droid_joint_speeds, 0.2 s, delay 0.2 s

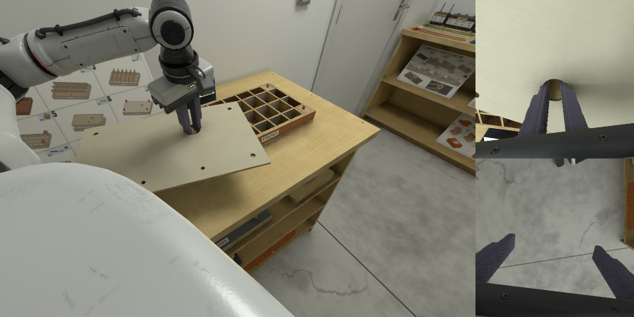R joints 128 82 -110 123 -76 102 -107, 335 -367 161, 0 0 -100, 53 85 0, 128. L joints 91 84 -79 122 84 -101 125, 376 426 128, 12 18 -98, -99 3 -11, 19. Torso joints 356. Base. Head 41 46. Camera 131 54 466, 52 46 -72, 66 -75 0

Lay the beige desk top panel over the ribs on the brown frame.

[0.00, 0.00, 0.00, 0.00, 0.00, 0.00, 0.00, 0.00, 0.00, 0.00, 0.00, 0.00, 0.00, 0.00, 0.00, 0.75, 0.000, 0.000, 0.000, -0.10, 0.00, 0.00]
